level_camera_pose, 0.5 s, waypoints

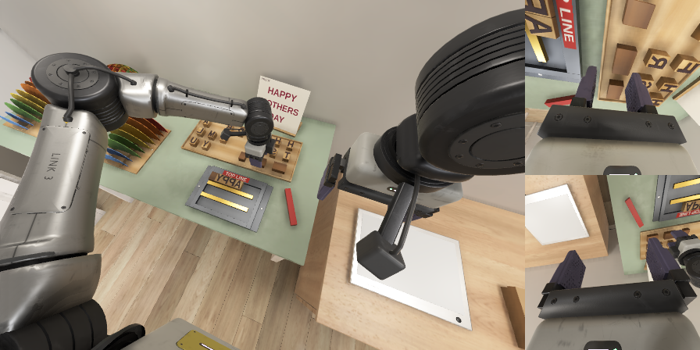R 145 249 94, 0 100 0, -93 0 36, 94. L -12 494 333, -1 100 -1, 34 1 94, 45. Camera 568, 0 88 47, 100 0 0
R536562274500600500407500536094 L497623333499600499534501594045

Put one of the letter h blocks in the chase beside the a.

L515623356500600500534500594045
